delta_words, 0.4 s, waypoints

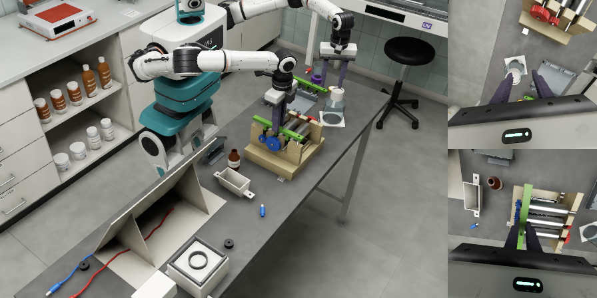R 188 950 1186, 0 100 0, 62 0 79, 17. L 416 934 1429, 0 100 1, -99 0 12, 53. Base. Camera 1122, 0 66 75, 100 0 0

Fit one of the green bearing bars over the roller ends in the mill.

R down 10 close 17 L right 0 B500500500
